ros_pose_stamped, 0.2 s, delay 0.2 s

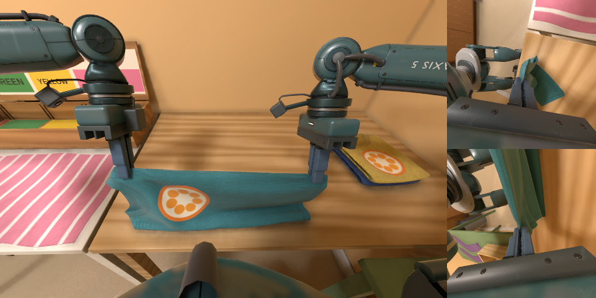R 313 -217 135, -40 2 -91, 91 -8 -41, 4. L 341 155 162, -41 3 -91, 91 -7 -41, 4. Base. Head -6 41. Camera 113 -8 401, 75 -7 -66, -10 -100 0
right_pose: {position: {x: 0.3131, y: -0.2173, z: 0.1351}, orientation: {x: -0.719, y: -0.663, z: 0.144, w: 0.149}}
right_gripper: {position: 0.0037}
left_pose: {position: {x: 0.3409, y: 0.1548, z: 0.1620}, orientation: {x: -0.719, y: -0.663, z: 0.143, w: 0.154}}
left_gripper: {position: 0.0042}
base: {forward: 0.0000, left: 0.0000, turn_left: 0.000}
head: {pan: -0.100, tilt: 0.721}

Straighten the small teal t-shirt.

right_pose: {position: {x: 0.3320, y: -0.2178, z: 0.1236}, orientation: {x: -0.712, y: -0.657, z: 0.171, w: 0.179}}
right_gripper: {position: 0.0055}
left_pose: {position: {x: 0.3568, y: 0.1536, z: 0.1440}, orientation: {x: -0.713, y: -0.656, z: 0.172, w: 0.180}}
left_gripper: {position: 0.0053}
